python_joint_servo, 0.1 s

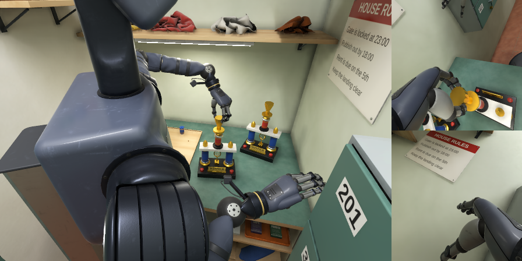R joints -11 12 -38 128 -70 -45 63, 467 -82 1138, 84 -2 -53, 53 -2 85, 96, tips 15 -12 123, 21 106 124, 4 106 125, -13 107 122, -28 104 102. L joints -33 91 21 103 122 -59 -66, 422 404 1123, 0 0 -100, -41 91 0, 38, tips 15 -20 124, 23 -73 125, 6 -74 125, -10 -42 56, -22 -42 51. Torso joints 878. Base. Camera 78 -360 1602, 24 80 -55, 96 -29 -1
right.servo_j([-0.187, 0.218, -0.668, 2.239, -1.227, -0.782, 1.100])
right.gripper.move(0.096)
right.move_thumb(0.015, -0.012, 0.123)
right.move_index(0.021, 0.106, 0.124)
right.move_middle(0.004, 0.106, 0.125)
right.move_ring(-0.013, 0.107, 0.122)
right.move_little(-0.028, 0.104, 0.102)
left.servo_j([-0.574, 1.597, 0.371, 1.790, 2.137, -1.027, -1.143])
left.gripper.move(0.038)
left.move_thumb(0.015, -0.020, 0.124)
left.move_index(0.023, -0.073, 0.125)
left.move_middle(0.006, -0.074, 0.125)
left.move_ring(-0.010, -0.042, 0.056)
left.move_little(-0.022, -0.042, 0.051)
torso.move(0.878)
base.move(0.000, 0.000, 0.000)

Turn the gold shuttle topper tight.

right.servo_j([-0.187, 0.215, -0.669, 2.237, -1.228, -0.782, 1.099])
left.servo_j([-0.805, 1.822, 0.455, 1.633, 2.430, -1.157, -1.648])
left.gripper.move(0.023)
left.move_thumb(0.014, -0.030, 0.122)
left.move_index(0.023, -0.069, 0.124)
left.move_middle(0.006, -0.068, 0.124)
left.move_ring(-0.011, -0.044, 0.055)
left.move_little(-0.021, -0.042, 0.051)
